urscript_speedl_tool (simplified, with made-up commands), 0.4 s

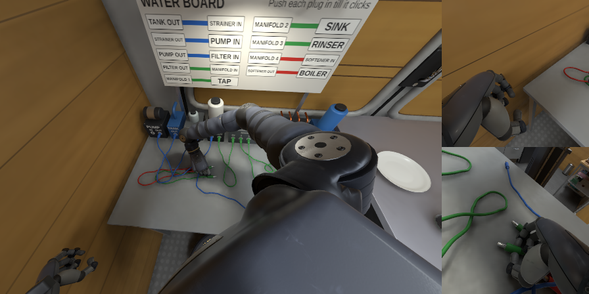R -69 708 359, 22 97 7, 31 0 -95, 2, tips 18 34 105, 19 58 107, 6 43 71, -9 41 63, -21 39 57. L -394 550 -6, 21 87 45, 90 0 -43, 14, tips 17 -27 106, 17 -67 108, 7 -43 75, -10 -40 66, -22 -39 59. Base. Head -43 54. Camera 703, 0 81 58, 100 0 0

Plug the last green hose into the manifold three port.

right: speedl(in_tool([0.000, 0.000, 0.000, 0.00, 0.00, 0.00]), a=5)
right: rq_move(255)
right: set_thumb([-0.003, -0.009, 0.006])
right: set_index([-0.005, 0.009, 0.008])
right: set_middle([0.000, 0.000, -0.012])
right: set_ring([-0.002, 0.000, -0.008])
right: set_little([0.001, 0.004, -0.005])
left: speedl(in_tool([0.000, 0.000, 0.000, 0.00, 0.00, 0.00]), a=5)
left: rq_move(218)
left: set_thumb([0.000, 0.000, 0.000])
left: set_index([0.000, 0.000, 0.000])
left: set_middle([0.000, 0.000, 0.000])
left: set_ring([0.000, 0.000, 0.000])
left: set_little([0.000, 0.000, 0.000])
set_base([0.000, 0.000, 0.000])
set_head([0.00, 0.00])
